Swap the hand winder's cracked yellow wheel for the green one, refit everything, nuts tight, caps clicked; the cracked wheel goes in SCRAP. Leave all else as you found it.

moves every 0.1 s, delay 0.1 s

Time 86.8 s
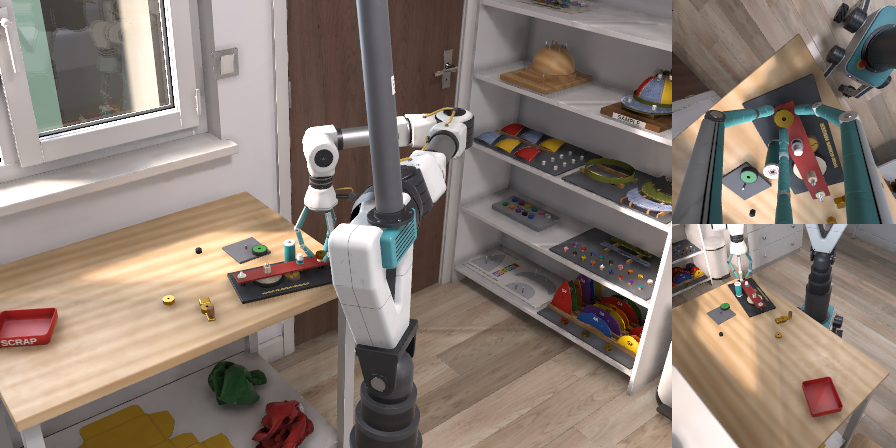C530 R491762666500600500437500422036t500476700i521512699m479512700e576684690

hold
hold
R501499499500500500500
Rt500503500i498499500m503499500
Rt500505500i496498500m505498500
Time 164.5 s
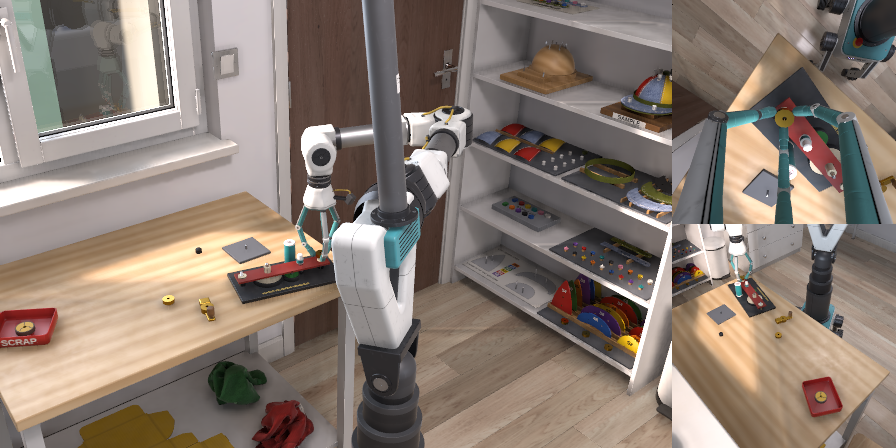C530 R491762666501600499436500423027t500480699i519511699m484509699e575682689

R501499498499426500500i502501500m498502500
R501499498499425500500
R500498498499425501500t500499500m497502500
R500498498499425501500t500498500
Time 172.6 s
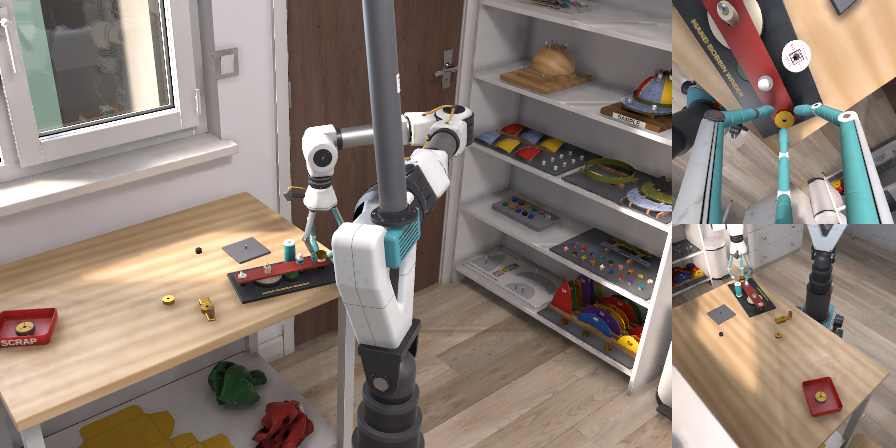C530 R491762666501600500546500589035t500476699i521512700m479512700e576682689

R500499498500426500500
R500499499500426500500
R500498499500425500500
R500498499500425500500
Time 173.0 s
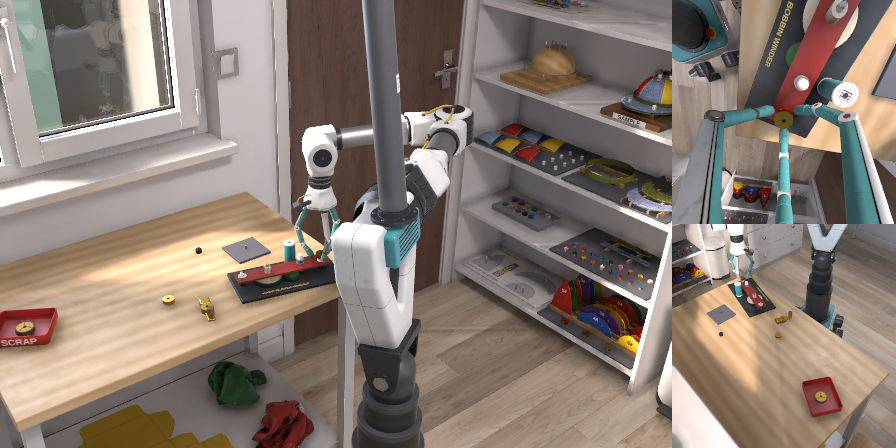C530 R491762666501600500460500592035t500476699i521512700m479512700e576682689

R501499498500430500500
R501499498500451500500e504500499
R500499498500474500500
hold
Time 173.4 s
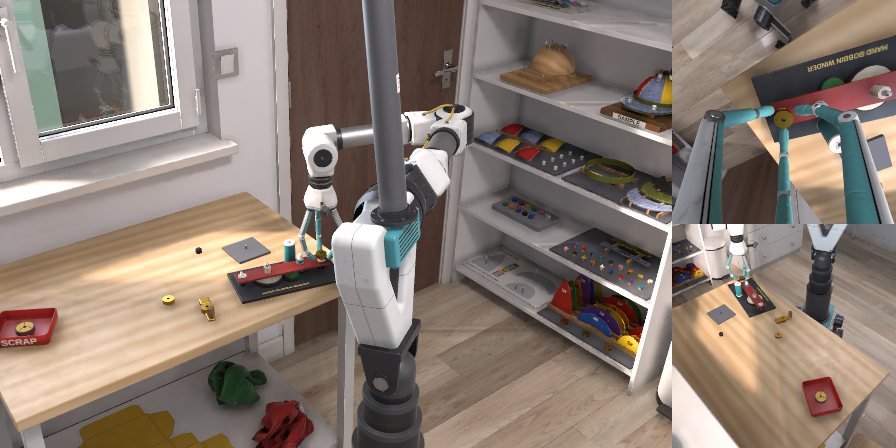C530 R491762666500600500406500533035t500476699i521512700m479512700e576681689

R500499499
hold
Rt500502501i497498500m503499500
R501498499500501500500t500504501i495497500m504498500
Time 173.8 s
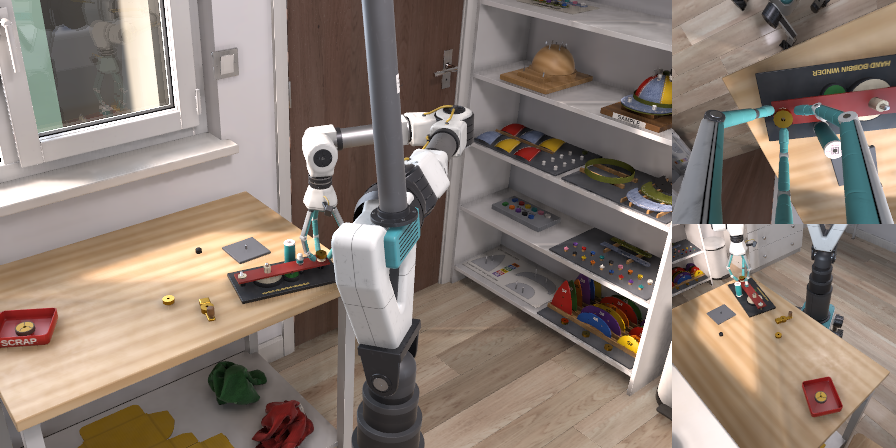C530 R491762666500600500403500526035t500476699i521512700m479512700e576682689

Rt500504500m504498500
R501498499500502500500t500506500i495497500m504497500
Rt500506500i495497500m504497500
R500499499500503500500t500502499i497498499m503498499
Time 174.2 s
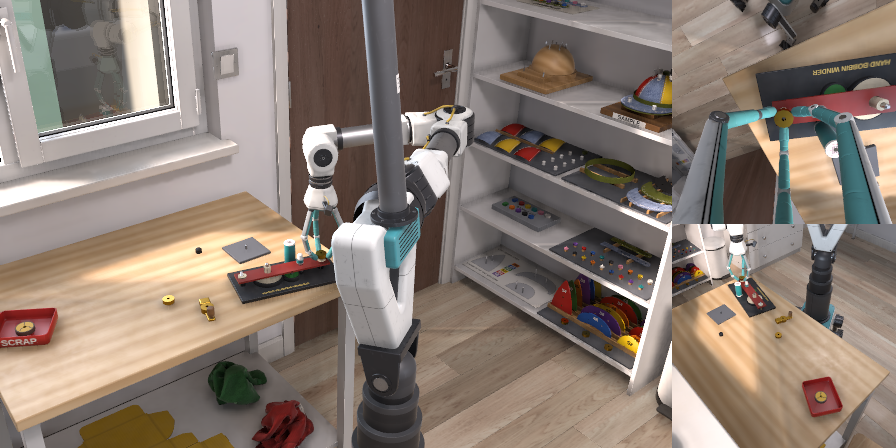C530 R491762666500600500404500527026t500480700i516510700m483510700e576682689

R500499499500508500500t500506497i491494496m508495497
R500499499500529500500t500511495i485491493m514492494
R500499499501551500500t500513496i483491493m515491494
R500498498501567500500
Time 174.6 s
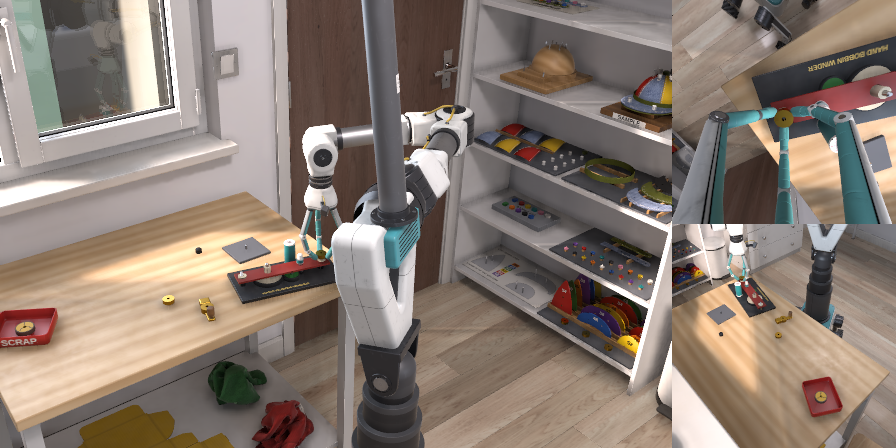C530 R491762666501600500411501546024t500481699i516509699m485509699e576682689

R500498498500572500500
R500498499500574501500
R500498499500575501500
R500498499500575500500
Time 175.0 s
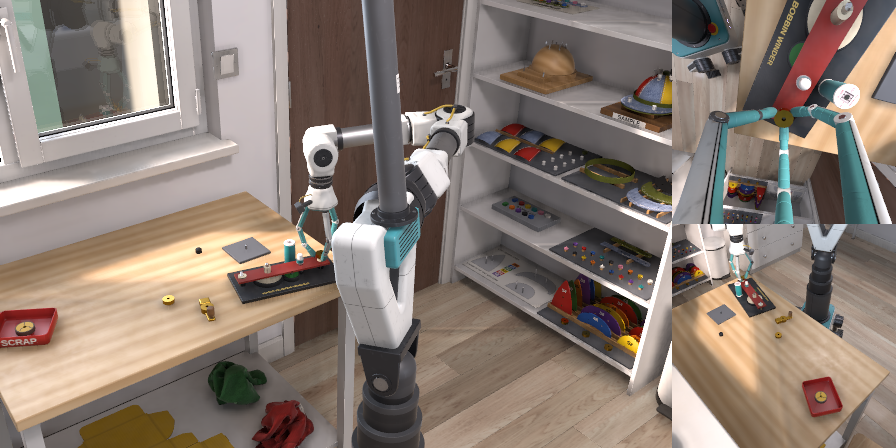C530 R491762666500600500477500597023t500481699i515509699m484509699e576681689

R500498499500575500500
R500498499500574500500
R500498499501574500500e503502500
R500498499500575500500
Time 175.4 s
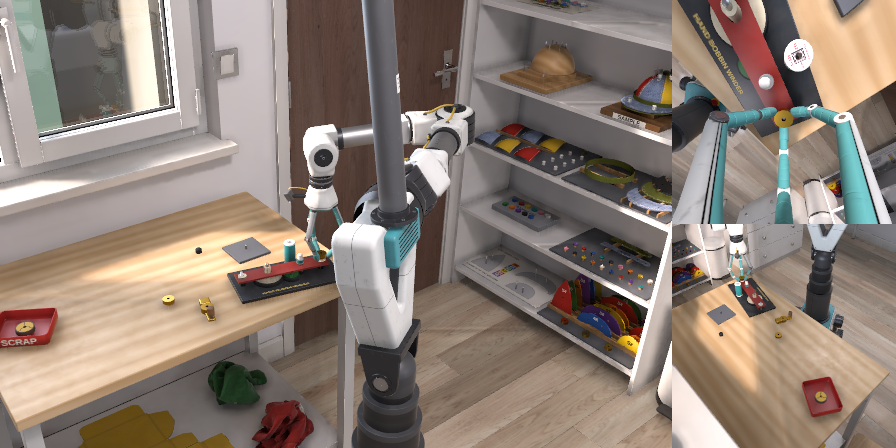C530 R491762666500600499562500579023t500481699i515509699m484509699e576681689

R499498499500575500500
R500498499500575500500
R500498499501574500500
R500498499501574500500
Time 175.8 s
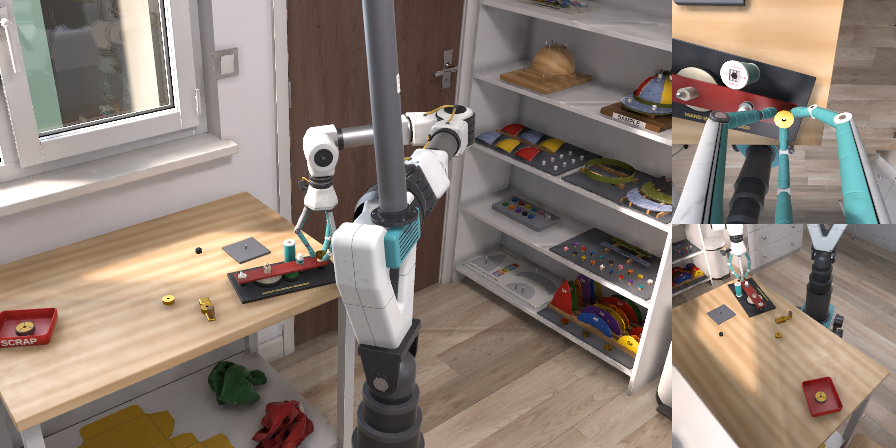C530 R491762666500600499600500501023t500482699i515509699m484509699e576682689

R500498499500575500500
R500498499500575500500
R500498499500575500500
R500498499500574500500
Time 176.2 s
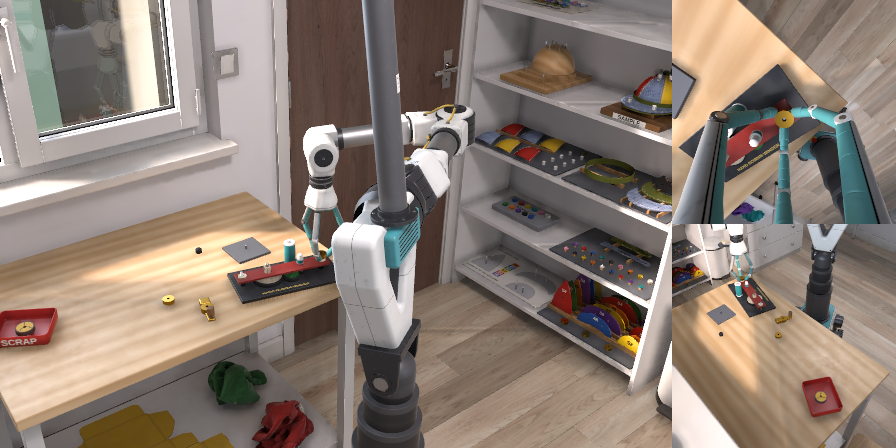C530 R491762666500600500563500422023t500482699i515510699m484510699e576681689

R500498499500574500500
R501498499500575500500
R500498499500575500500
R500498498500575500500
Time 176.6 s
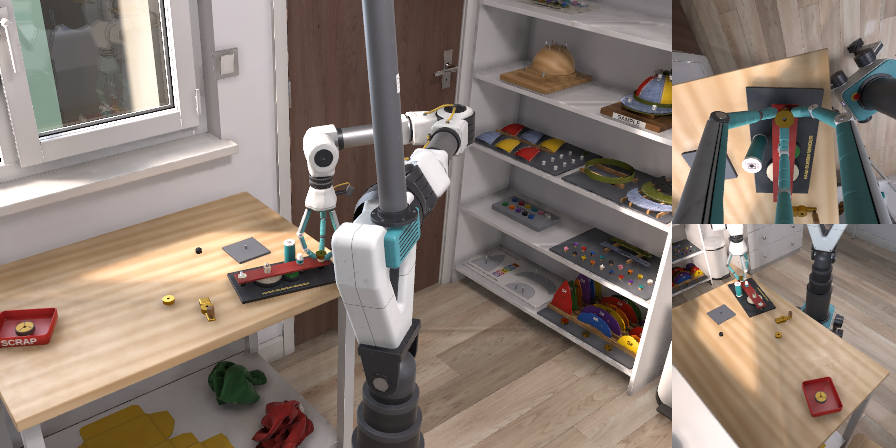C530 R491762666500600500478500402023t500482699i516510699m484510699e576681689

R500498498500570500500
R500498498500549500500
R500498499500526500500
hold
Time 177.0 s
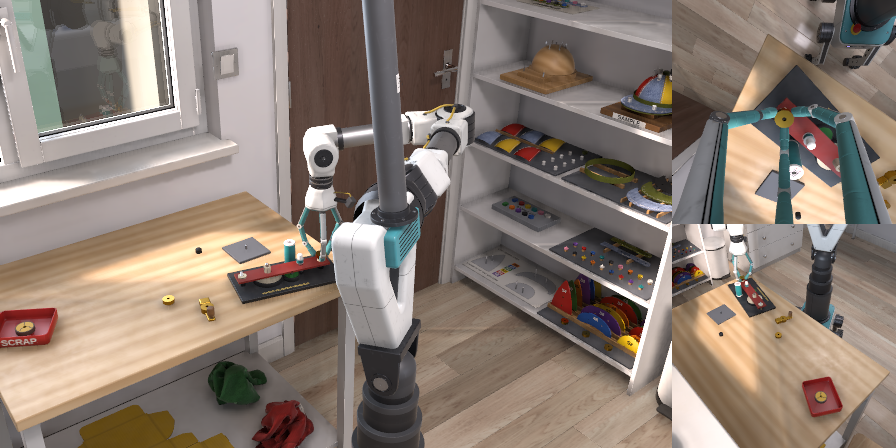C530 R491762666500600500418500443023t500482699i516509699m485510699e576681689

hold
hold
R500498498500497500500t500508498i487494496m511494497
R500498498500490500500t500503499i496498499m504498499
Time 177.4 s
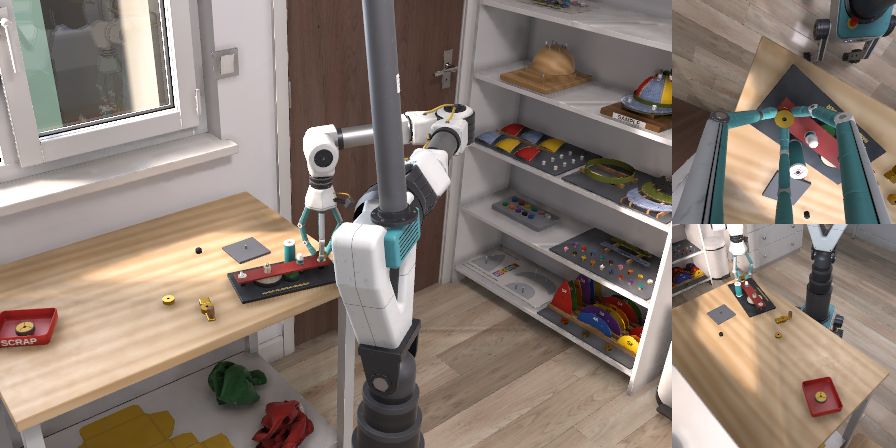C530 R491762666500600500416500446023t500482699i516509699m485510699e576681689

R500498498500471500500t500499500i501500500m499500500e503503500
R500498499500451500500t500499500i501500500m499501500
R500498499501437500500t500498500i502500500m499501500
R501499499501432500500t500498500i502500500m499502500
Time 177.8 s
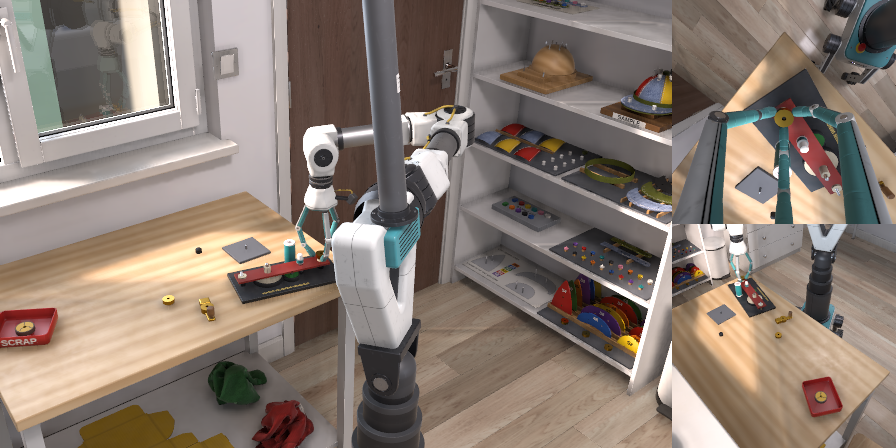C530 R491762666500600500443500418027t500480699i517511700m483510699e576682689

R501499498501431500500t500497500i503500500m497502500
R501499498500431500500
R501499498500431500500t500498500i502501500m498501500
R500499499500431500500
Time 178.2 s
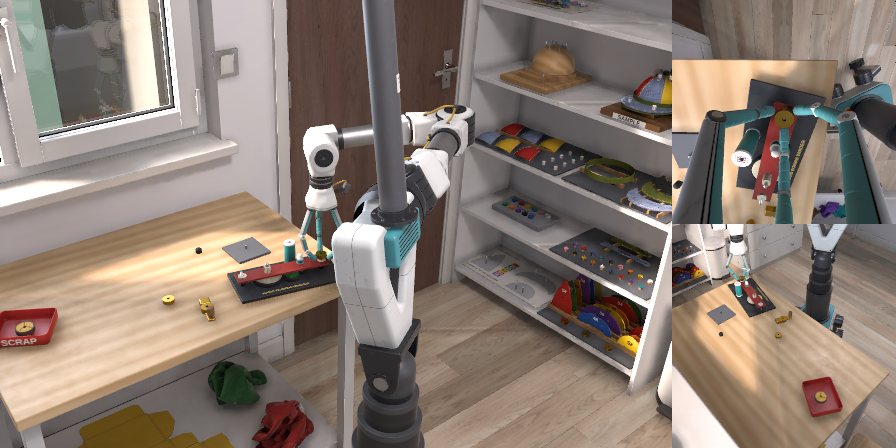C530 R491762666500600500522500402033t500477699i520511700m480512699e576682689

R500499499500430500500t500499500m499500500
R500499499500430500500
R500499498500430500500m499500500
R500498499501431500500
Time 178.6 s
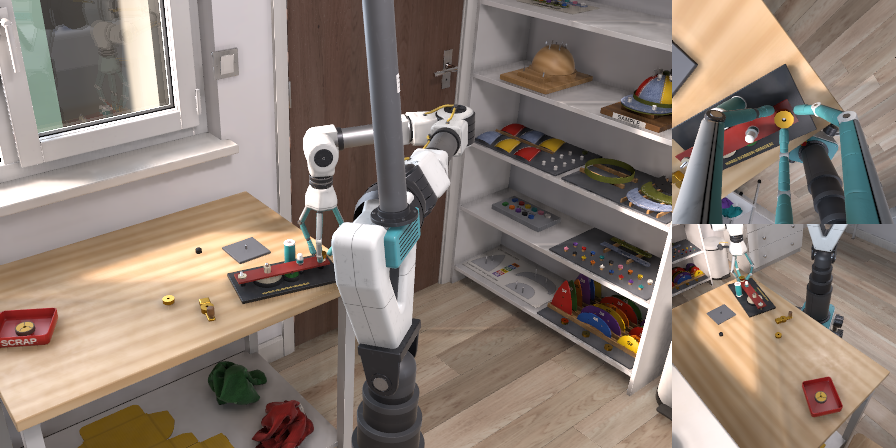C530 R491762666500600499587500451035t500476699i521512700m479512700e576681689

R500498499501431500500
R500499499500430500500
R501499498500430500500
R500499498500430500500
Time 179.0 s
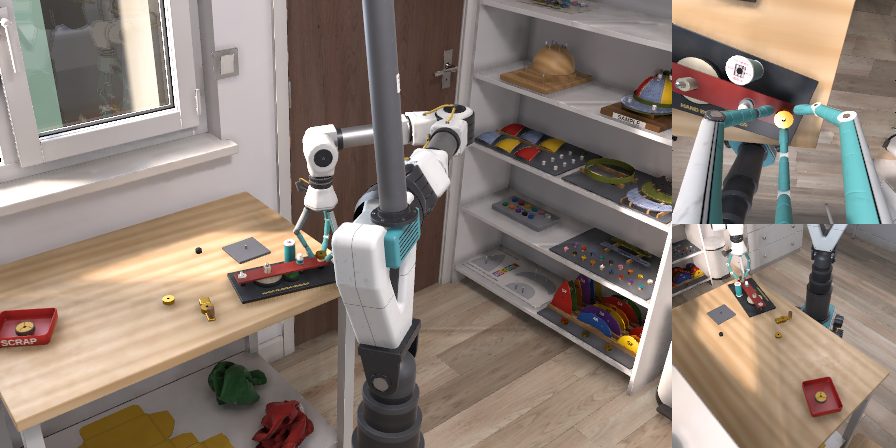C530 R491762666500600500595500532035t500476699i521512700m479512700e576681689

R500498498500431500500
R500499499500431500500
R500499499500431500500e502500499
R501499499500430500500
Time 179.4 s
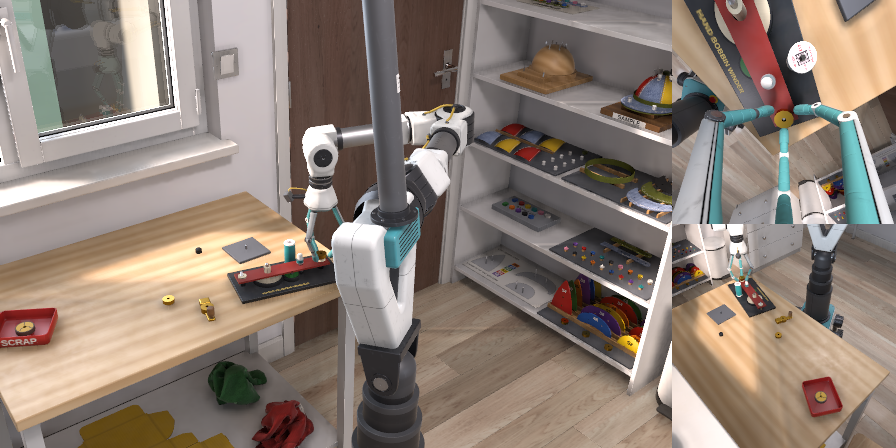C530 R491762666500600500539500592035t500476699i521512700m479512700e576681689

R500498498500430500500
R501499498500430500500
R501499498500431500500
R500499499500431500500
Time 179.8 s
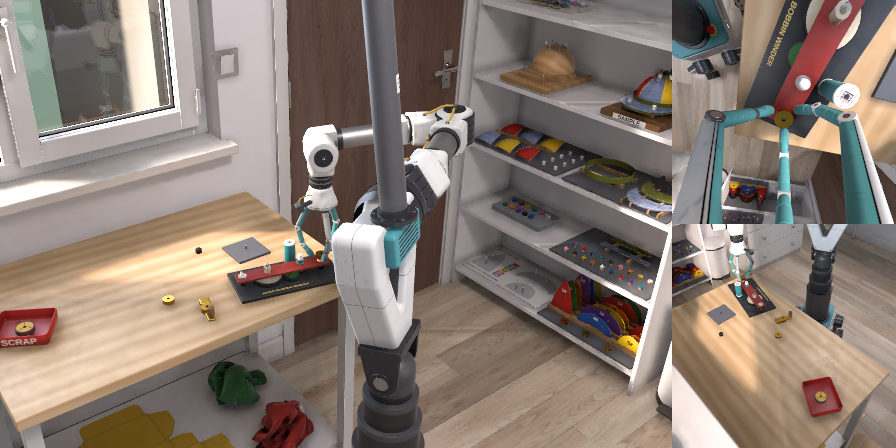C530 R491762666500600500457500590035t500476699i521512700m479512700e576681689

R500498499500430500500
R500499499500434500500
R500499498500454500500
R500499498500476500500
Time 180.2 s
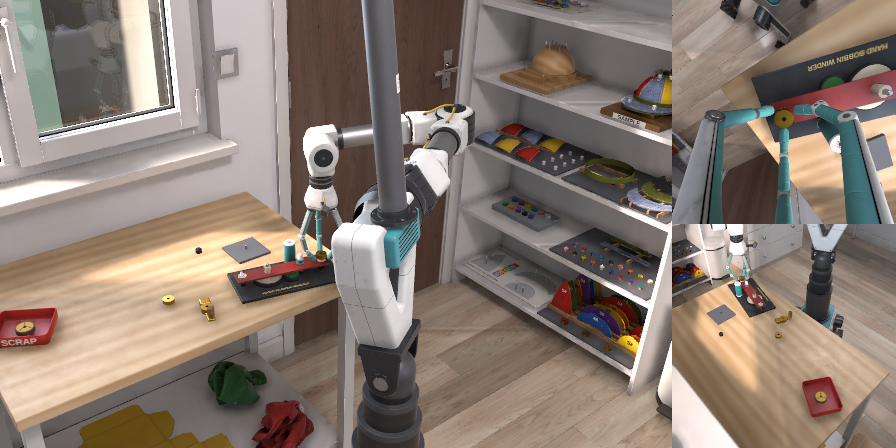C530 R491762666500600500405500531035t500476699i521512700m479512700e576681689

hold
hold
hold
R500498499t500502500i497498500m502498500
R500498499501501500500t500504500i495497500m504497500
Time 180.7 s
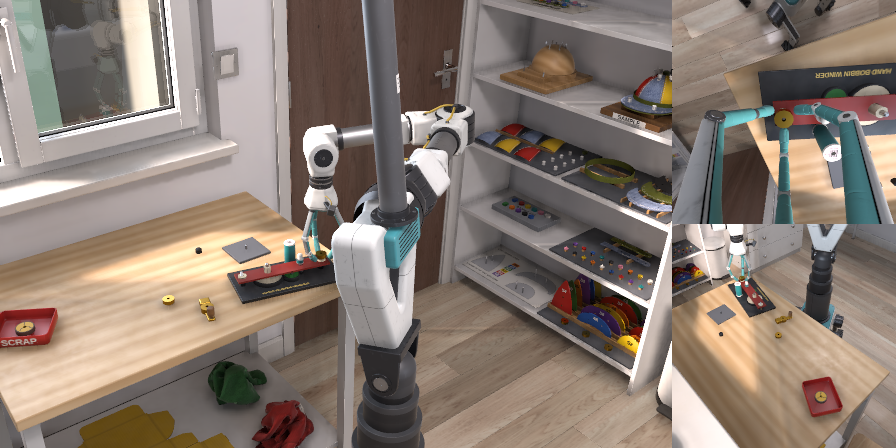C530 R491762666500600500402500519035t500476699i521512700m479512700e576681689

Rt500504500i495497500
R500498499500502500500t500504500i495497500m505498500
R500498499500503500500t500505500i499500499m505498500
R500499499500509500500t500501500i498499499m501500500
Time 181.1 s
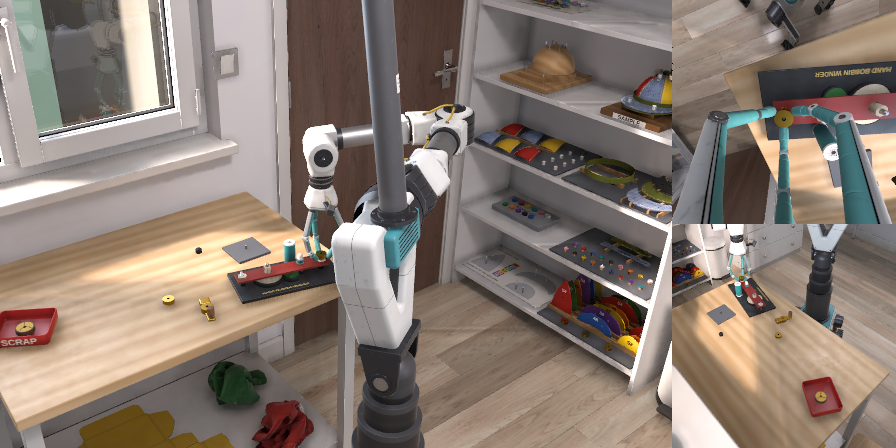C530 R491762666500600500402500521026t500480700i517509700m483510700e576681689

R500499499500527500500t500505499i491496497m506496498
R500499498500548500500t500509497i485492495m511493496e503502500
R500499499500562500500m510493496
R500499499500568500500i487494496
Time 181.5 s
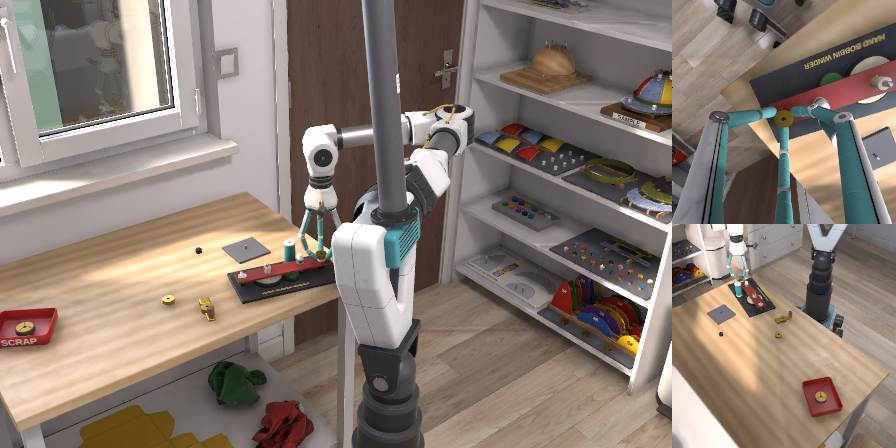C530 R491762666500600500416500555024t500481700i516508700m484509700e576681689

R500499499500569500500m511494496
R500498499500570500500t500509497
R500498499500570500500i487493496
R500499499501570500500t500511496i486492495m513493495
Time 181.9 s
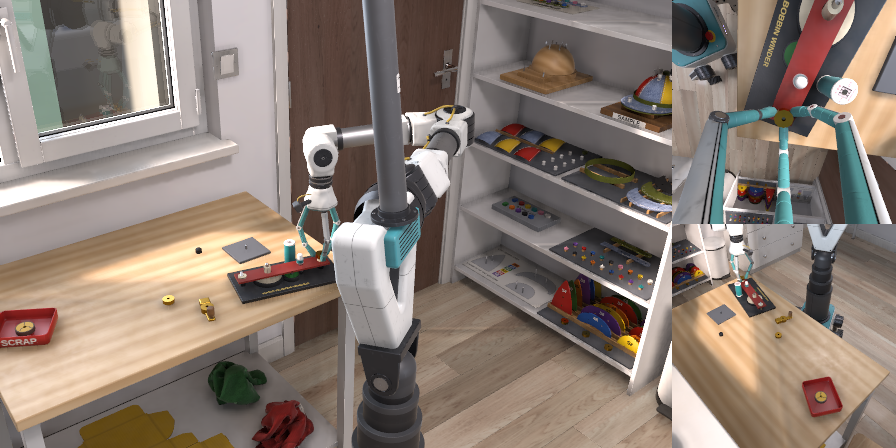C530 R491762666500600499484501599024t500481699i516509700m484508699e576682689

R500499498501570500500t500512496i484491494m514492494
R500498498501569500500
R500498499500569501500m515492494
R500498499500570501500
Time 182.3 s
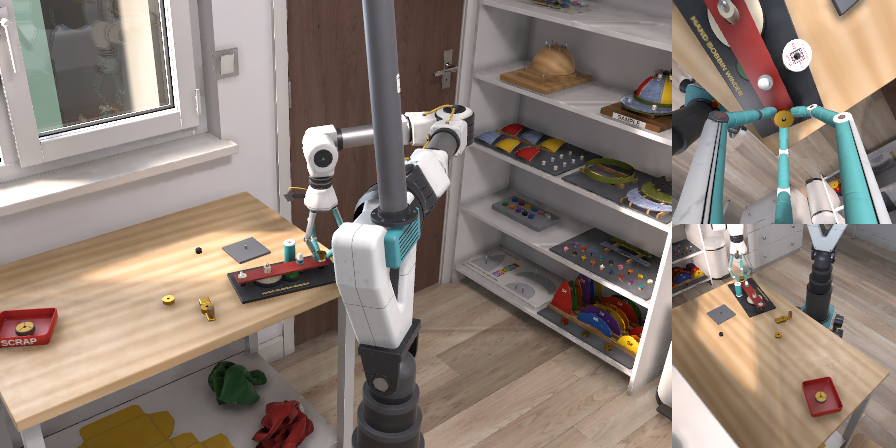C530 R491762666500600500563500578024t500481699i515509700m484508699e576682689

R500498499500570500500
R500498499500570500500
R500498499500569500500
R500498499500570500500e504500499
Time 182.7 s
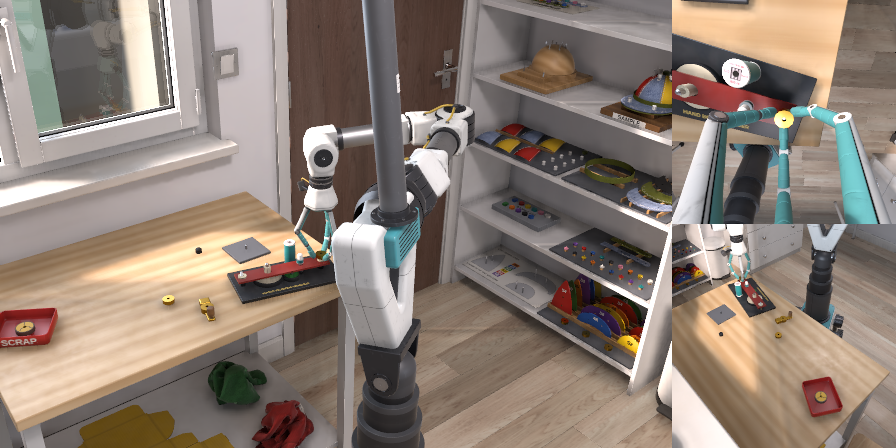C530 R491762666500600500600500505024t500481699i515509700m484509699e576681689

R500498499500570500500
R500498499500570500500
R500498499500569500500
R500498499500569500500
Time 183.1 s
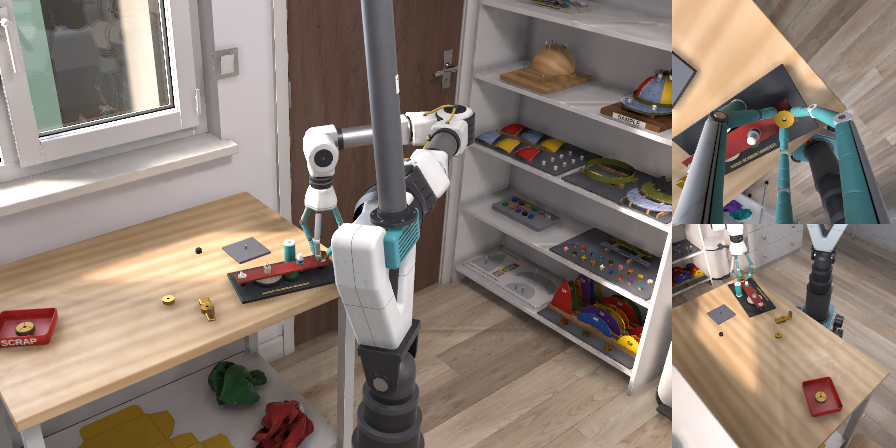C530 R491762666500600500570500429024t500482699i516509700m484509699e576681689

R500498499500570500500
R500498499500570500500
R500498499500570500500
R501498499500570500500
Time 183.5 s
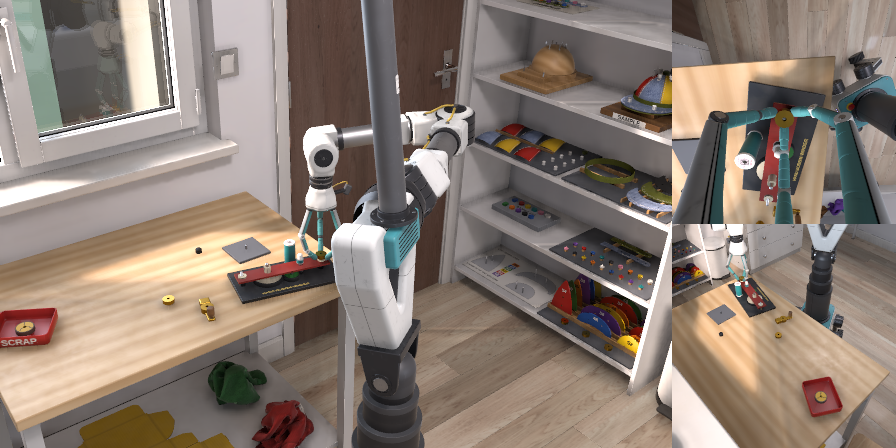C530 R491762666500600500494500400024t500482699i516509700m485509699e576681689

R501498499500570500500
R500498498501566500500
R500498498501546500500
R500498498500524500500
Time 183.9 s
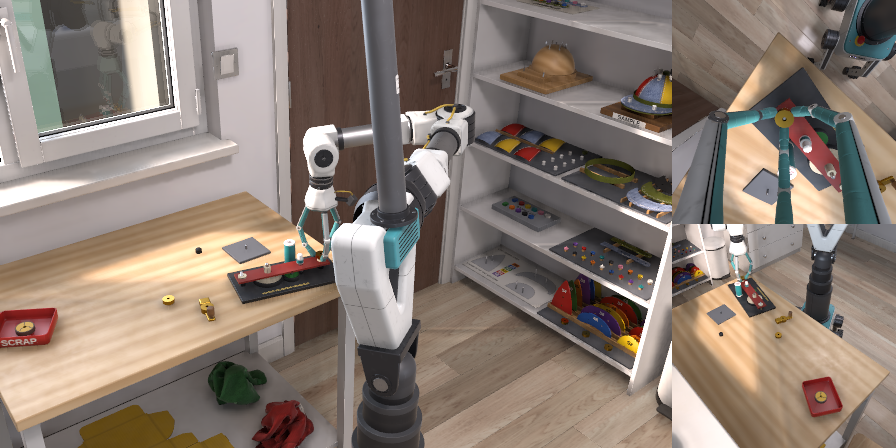C530 R491762666500600500423500436024t500482699i516509700m485509699e576681689

hold
hold
hold
hold
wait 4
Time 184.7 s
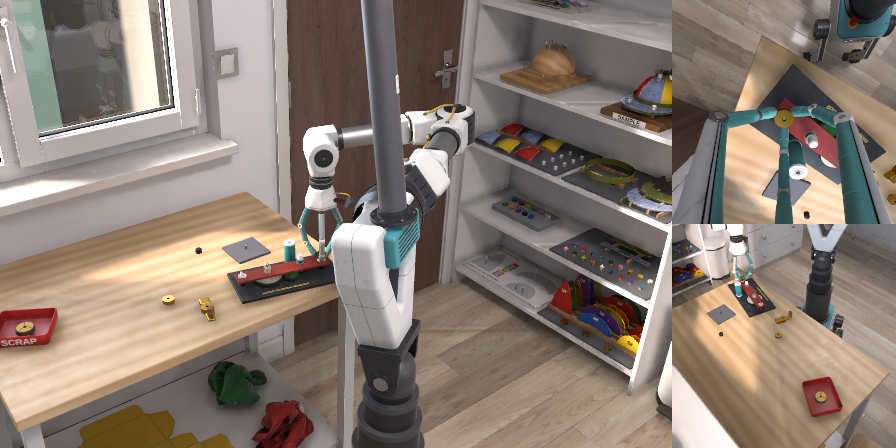C530 R491762666500600500416500446023t500481699i516509700m485509699e576681689

R501498498500497500500t500506498i491495497m507496497
R501498498500490500500t500501500i500500501m501500500
R501498498501471500500t500499500i501500500m499501500e503503500
R500498498501450500500t500498500i502500500m499501500
R500498498501435500500t500497500i502500500m500501500
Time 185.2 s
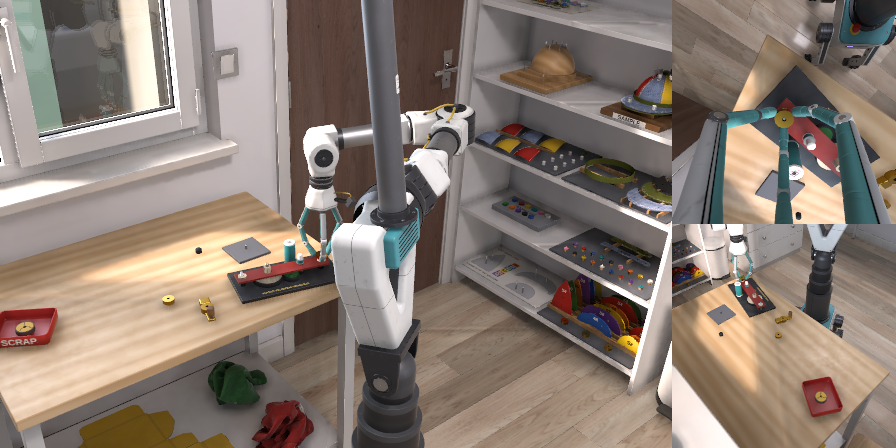C530 R491762666500600500423500436026t500481699i517510700m482509699e577681689

R500499499500430500500t500497500i502501500m499501500
R500499499500429500500i502501500m498501500
R500498499500428500500i503502499m497502500
R500498499501428500500t500499500
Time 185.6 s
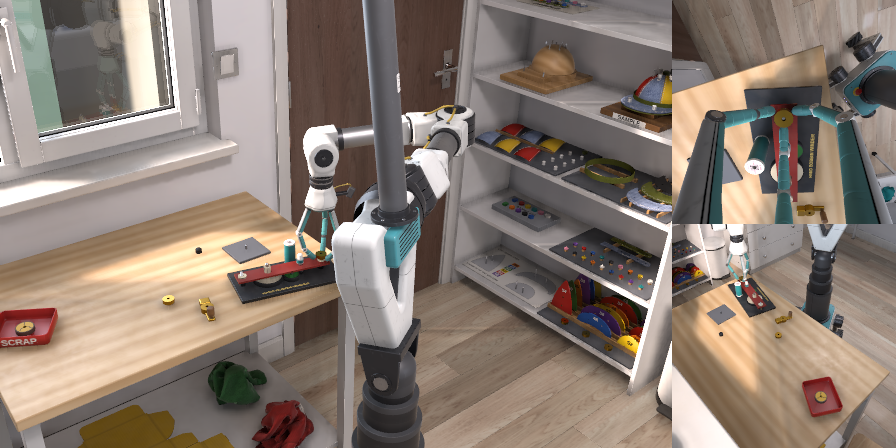C530 R491762666500600500493500400031t500477699i519510700m481510699e577682689

R501499499501428500500
R500499499500428500500t500499501
R500499499500428500500
R500499498500428500500
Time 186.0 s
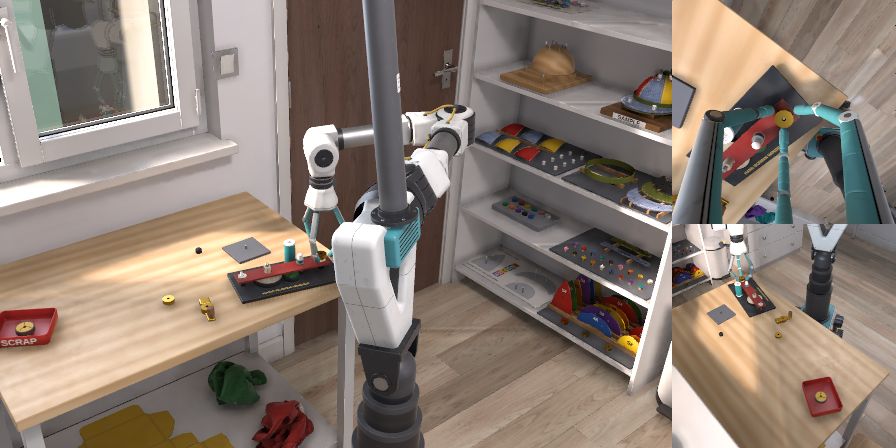C530 R491762666500600500572500430035t500476699i521512699m479512699e576681689

R501499498500428500500
R501498498500428500500
R500498499500428500500
R500499499500428500500
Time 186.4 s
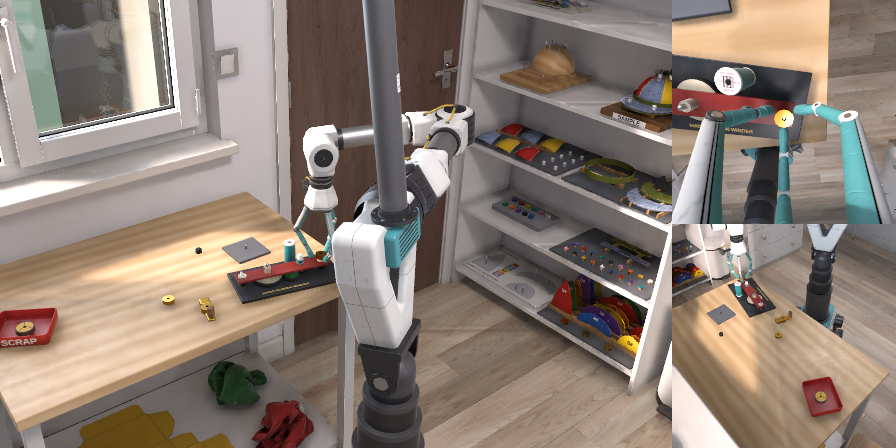C530 R491762666500600499600500510036t500476700i521512699m479512699e576681689

R500499499500428500500
R500499499500428500500
R500498499500428501500
R500499498500429500500e504501500
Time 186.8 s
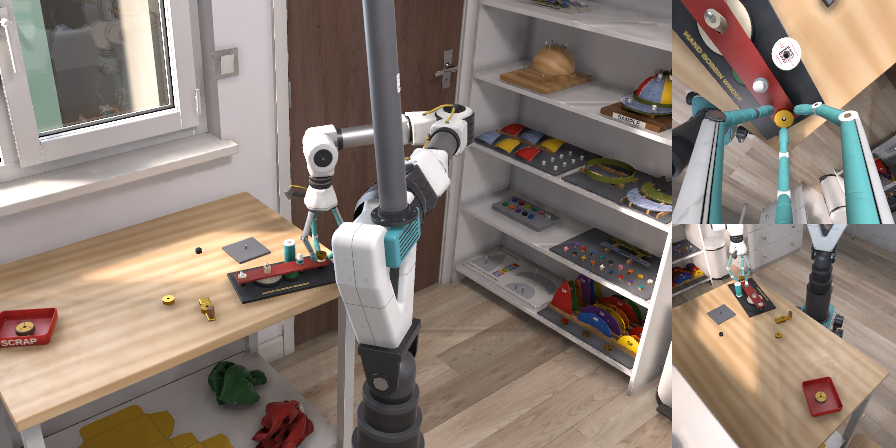C530 R491762666501600500557500582036t500476700i521512699m479512699e576681689

R500499498500429500500
R500499498500428500500
R500499499500428500500
R501499499500428500500
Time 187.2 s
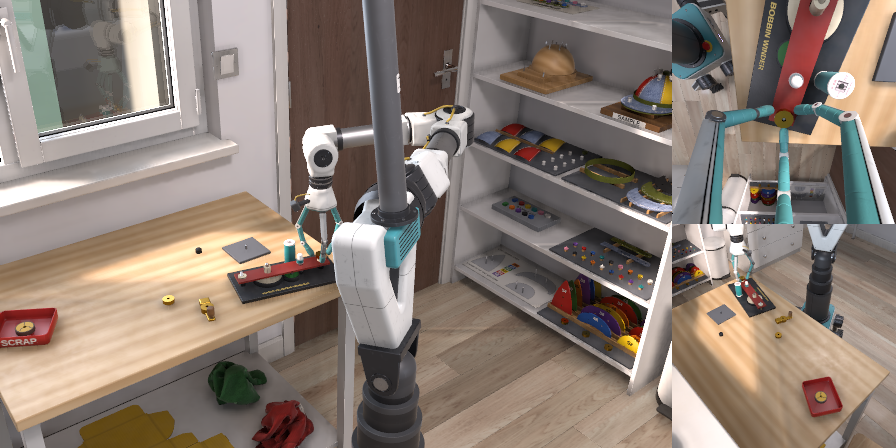C530 R491762666500600500474500597036t500476700i521512699m479512699e576682689

R501498499500428500500
R500498499500428500500
R500498498500432500500
R500499498500452500500
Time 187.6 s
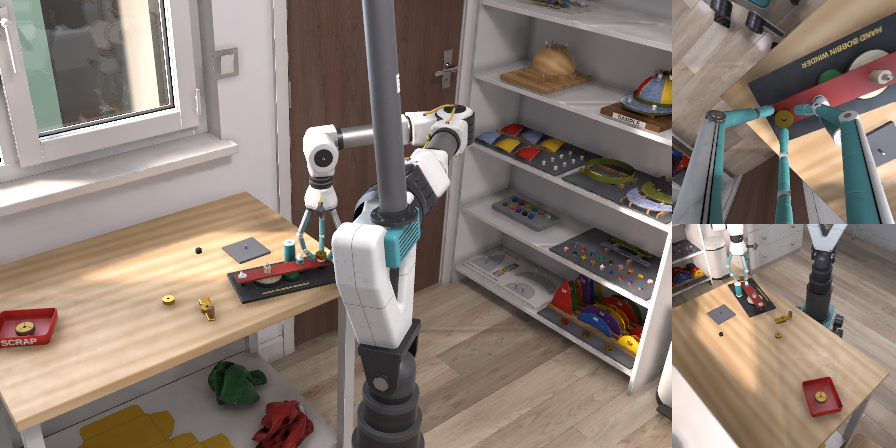C530 R491762666500600500410500543036t500476700i521512699m479512699e576681689

hold
hold
hold
hold
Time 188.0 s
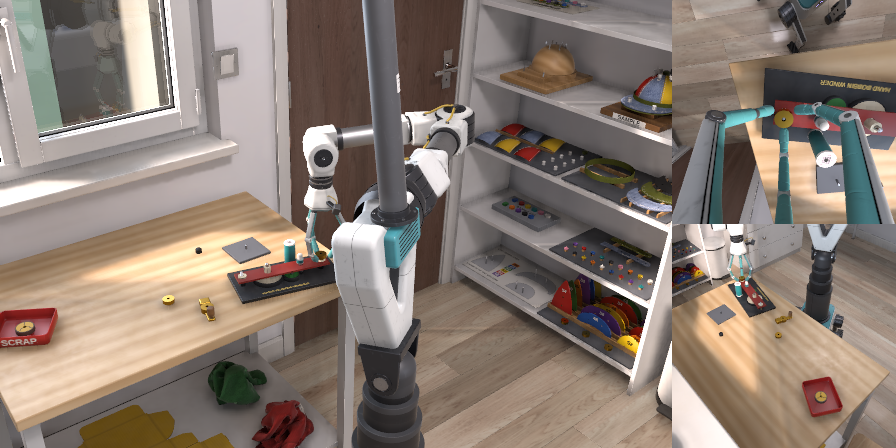C530 R491762666500600500400500502036t500476700i521512699m479512699e576681689

hold
hold
R500499499
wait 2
R500500499t500506500i496498500m504498500
hold
Rt500506500i496498500m504498500
R500499499501502500500t500501499i496498500m504498500
